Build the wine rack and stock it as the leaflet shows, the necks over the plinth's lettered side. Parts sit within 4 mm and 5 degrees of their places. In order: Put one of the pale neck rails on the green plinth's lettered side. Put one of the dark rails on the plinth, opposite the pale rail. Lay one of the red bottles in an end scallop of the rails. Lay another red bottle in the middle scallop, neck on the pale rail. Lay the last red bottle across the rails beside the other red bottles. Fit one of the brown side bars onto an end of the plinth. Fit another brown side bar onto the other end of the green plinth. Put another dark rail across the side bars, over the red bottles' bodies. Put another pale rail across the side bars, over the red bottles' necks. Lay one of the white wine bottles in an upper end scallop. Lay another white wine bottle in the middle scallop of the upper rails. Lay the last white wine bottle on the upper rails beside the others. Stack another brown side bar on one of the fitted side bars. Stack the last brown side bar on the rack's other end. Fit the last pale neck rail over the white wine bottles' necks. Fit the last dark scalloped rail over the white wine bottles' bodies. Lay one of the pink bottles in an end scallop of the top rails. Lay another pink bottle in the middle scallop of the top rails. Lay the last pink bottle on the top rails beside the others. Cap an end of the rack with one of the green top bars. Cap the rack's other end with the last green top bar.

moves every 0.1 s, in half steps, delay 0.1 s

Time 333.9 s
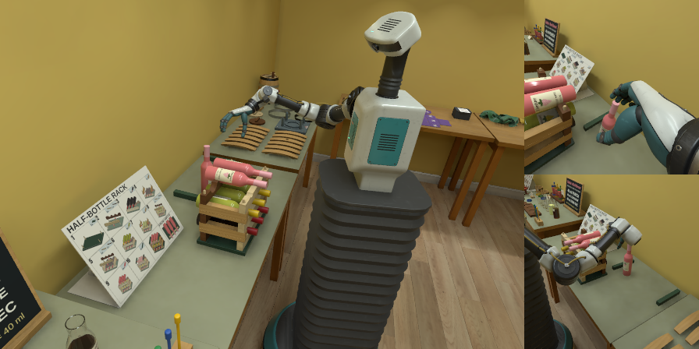C529 R482649609484585450408468476077t515500625i522593625m504592626r488593622l473591608e589628623

hold
hold
hold
R499500498498502501500
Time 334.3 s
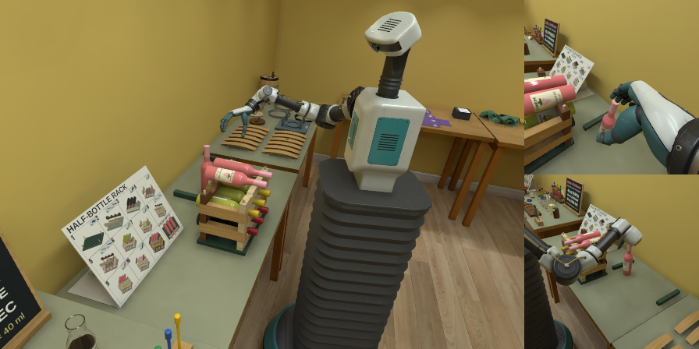C529 R482649610484585450408468477077t515500625i522593625m504592626r488593622l473591608e589628623

R495518504489510498500
R489538511480520497500
R486548514473526497500
R486548514473526497500
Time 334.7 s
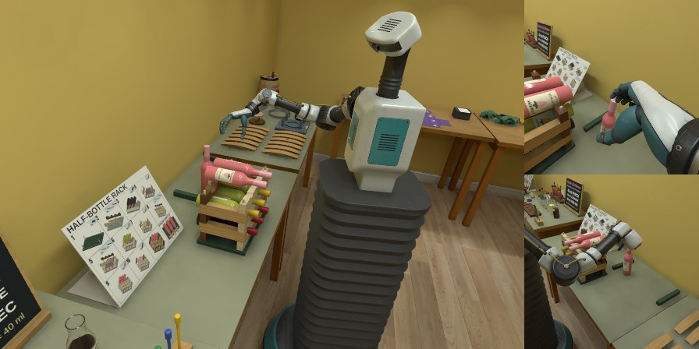C529 R481653611481581445406468486077t515500625i522593625m504592626r488593622l473591608e589630622

R488550513473528497500
R487550511473528497500
R490548512473526497500
R490548512473526497500
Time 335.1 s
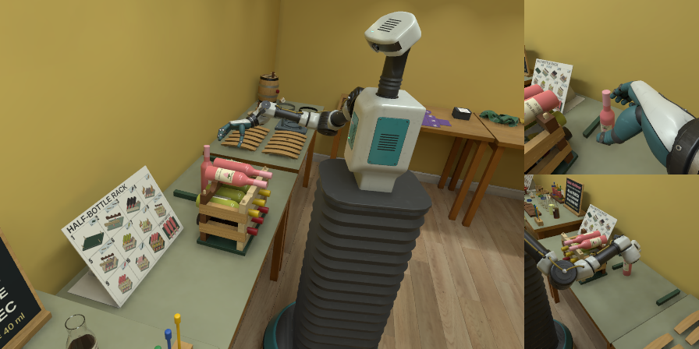C529 R477664614470569434405470511077t515500625i522593625m504592626r488593622l473591608e591636619

R492548512473528497500
R491548510474528499500
R491546510476526499500
R492546507474526499500
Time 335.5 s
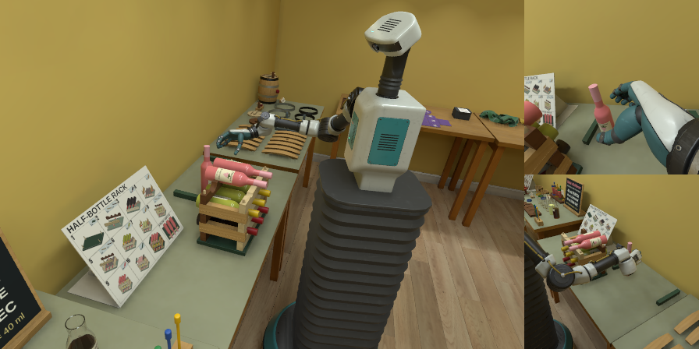C529 R474674617457556429410476535077t515500625i522593625m504592626r488593622l473591608e591642615

R492542507474528499500
R494544507473528497500
R493538505474526499500
R492536501475526501500
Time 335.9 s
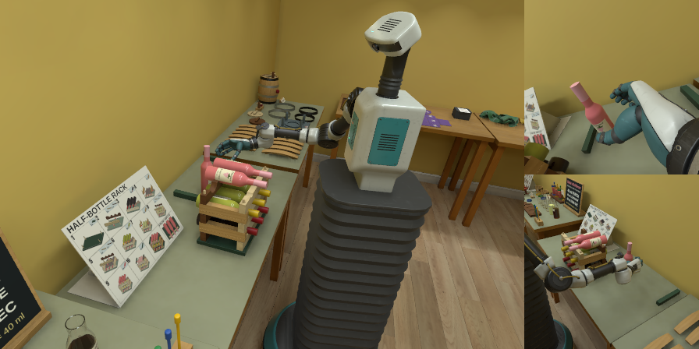C529 R472684619444542429418486556077t515500625i522593625m504592626r488593622l473591608e591647610

R490530495473526502500
R490524491473524502500
R493510492484516502500
hold
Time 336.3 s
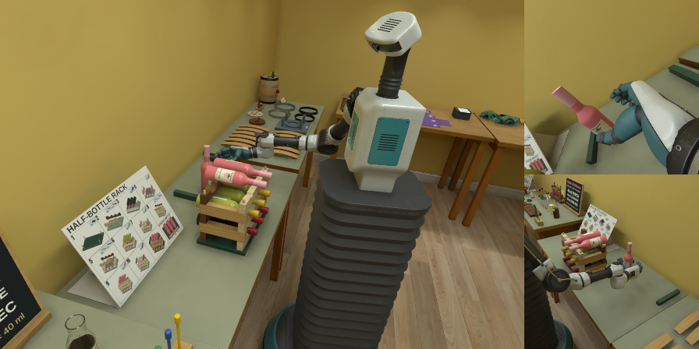C529 R470691619431528433430498572077t515500625i522593625m504592626r488593622l473591608e590652604

hold
hold
R479512478
R456528457
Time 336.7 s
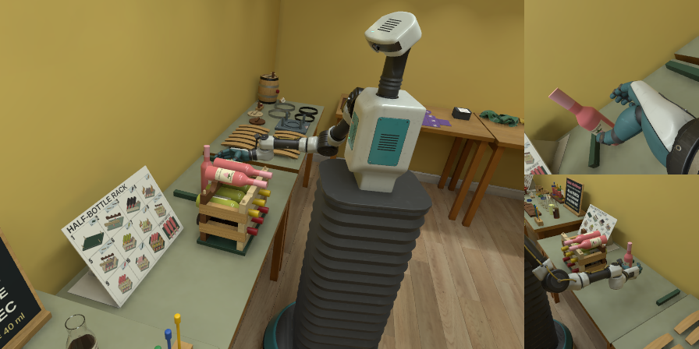C529 R469691619429526435432500574077t515500625i522593625m504592626r488593622l473591608e590653603

R444534444
R448532447
R458526456499500498500
R468520467
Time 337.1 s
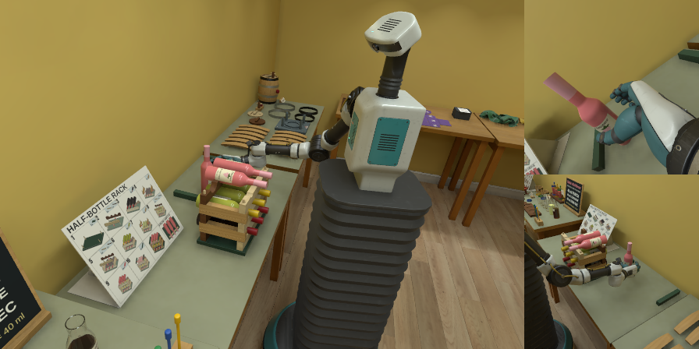C529 R459698609429526435432500574077t515500625i522593625m504592626r488593622l473591608e578656594

R479514478
R485508484
R492500490
hold
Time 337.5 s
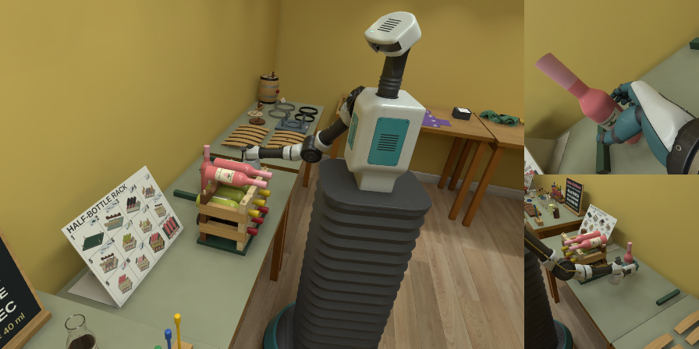C529 R453703604429526434432500573077t515500625i522593625m504592626r488593622l473591608e570655590

hold
hold
R504496499
Rt500504500i499494500m500495500r500496500l499495501
Rl499495501
